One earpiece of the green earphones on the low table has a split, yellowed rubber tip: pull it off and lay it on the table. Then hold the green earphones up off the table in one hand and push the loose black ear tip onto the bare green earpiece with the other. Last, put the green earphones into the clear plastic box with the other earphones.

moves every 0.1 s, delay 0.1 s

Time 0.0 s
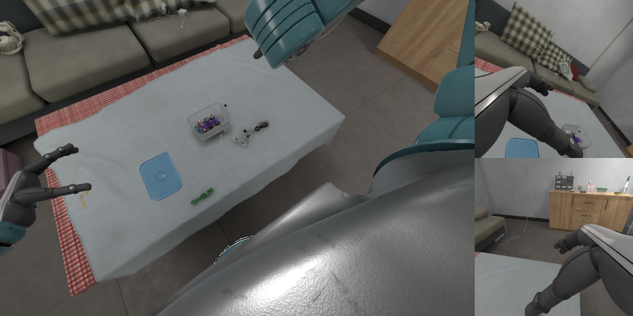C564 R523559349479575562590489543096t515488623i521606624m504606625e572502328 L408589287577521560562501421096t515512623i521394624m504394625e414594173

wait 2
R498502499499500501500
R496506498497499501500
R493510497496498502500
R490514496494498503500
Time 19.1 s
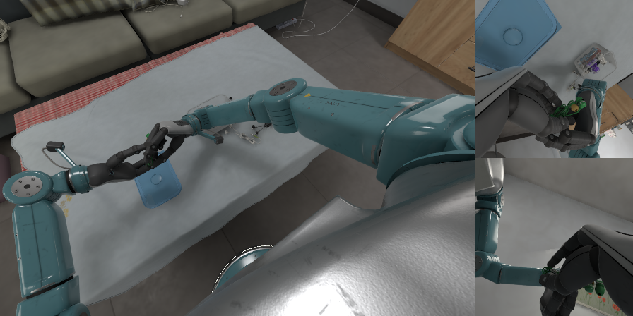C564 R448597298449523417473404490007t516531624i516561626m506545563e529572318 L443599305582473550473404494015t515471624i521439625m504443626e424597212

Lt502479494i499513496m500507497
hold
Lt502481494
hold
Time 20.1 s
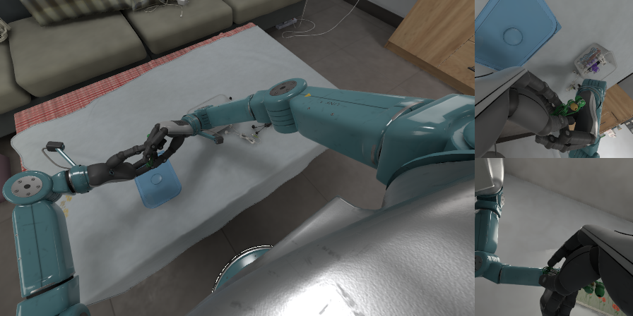C564 R448597298449523417473404490015t516526625i515569628m507544564e529572318 L443599305582473550472404494012t515468624i521439626m504444625e424597212

Rt500475496i501522495
Rt501488497i502514496m500501505
hold
Ri500506498
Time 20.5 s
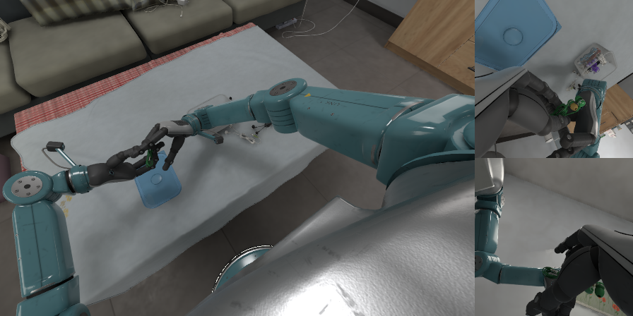C564 R448597298449523417473404490066t515490623i515600626m507543573e529572318 L443599305582473550472404494012t515468624i521439626m504444625e424597212

Rt500499500
R500500501500500501500t500508501i500497500 L500500501
R501501506500501503500t500514502i500491501 L500500503500501502500
R504502511500502505500t500515499i500489500 L500500507500502506500
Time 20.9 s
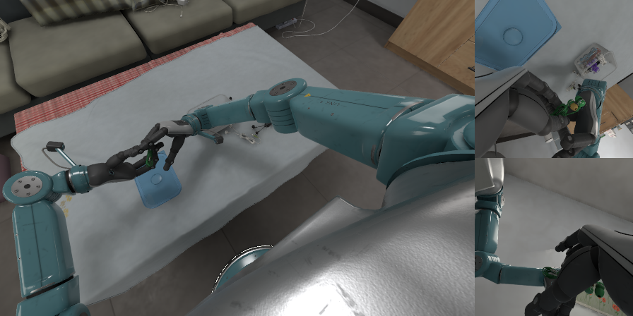C564 R448597298449523417474404490068t515490623i515601625m507544575e529573318 L443599305582473550472404494012t515468624i521439626m504444625e424597212

R507503519501504508500t500512494 L500501512500503510500
R508503525502505508500t500511487i500498497 L500501515500504512500
R506502525504508504500t500511484i500495489 L500500515500504512500
R503501521507510498500t501510488i501489482 L501500513500504512500
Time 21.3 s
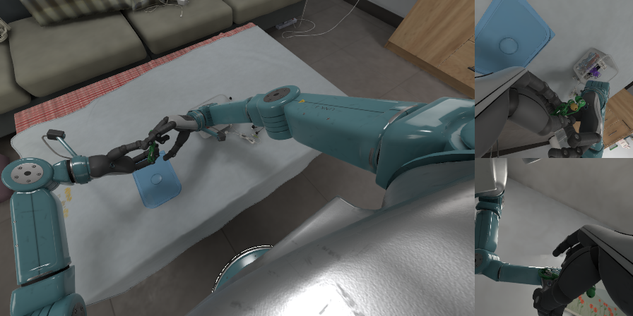C564 R450598306443518420483402490042t516509618i515589625m507544575e525574315 L443600310587484547485401495012t515468624i521439626m504444625e422594217

R502499519508512493500t501512494i501490485 L501500512500503510500
R501499516508512491500t501509498i501490492 L500500511500503509500
R502499515508513490500t501511499i501490498 L500500511500503509500
R501498516508514489500i501489500 L501500511501503509500
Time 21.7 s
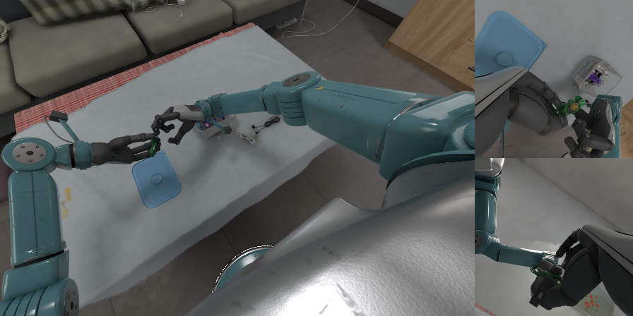C564 R450598314433531433473405483022t517523607i516576608m507544575e537570323 L444600315591498542500400495012t515468624i521439626m504444625e419590224

R502498516507515488500i501490500e535479516 L501500511501503509500
R501498515506515489500i500495500 L500500511500503509500i499514495e492487511
R501498514506515489500t500498500i500499499 L500499511500503510500e489485511
R501498514505515488500t500498499i501496498m500500498 L500500511500502510500e492487511
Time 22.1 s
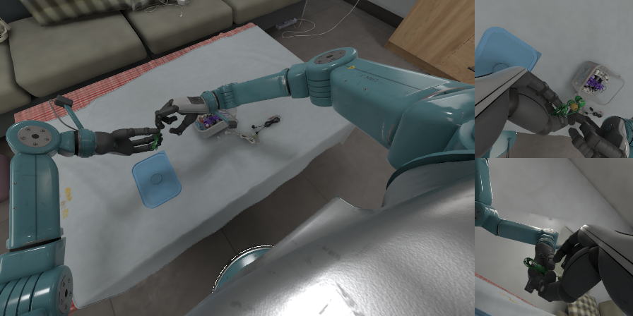C564 R451599321427549452454413481008t517530606i518564608m507544575e552563330 L444601319592510537513401494012t515468624i521439625m504444625e418586229

R501498513505516488500t500499500i500498500m500499500 L501500512500502509500
R500498513504516489500t500503501 L501500512500503509500
R500498513503516489500t500503500i500498500m499500500 L501499511500503509500
R500498513503516488500t500507497i501493497m500500497 L501499511500503510500
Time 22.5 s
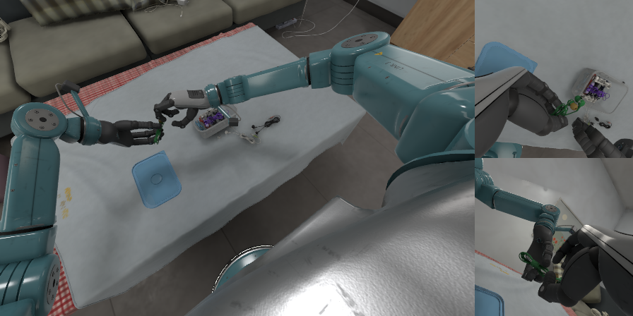C564 R451598328428564473437424488008t517529606i518562608m507543574e562557332 L444601324591522534526404493012t515468624i520439625m504444625e416580235

R499499512502516488500t500500499i500499500m500501500 L501500511500503510500
R499500512501516489500t500500501i500502501m500500501 L501500511500503509500t501482494
R499500511501516489500 L501500512501503509500
R499500511500516488500 L501499512501503509500
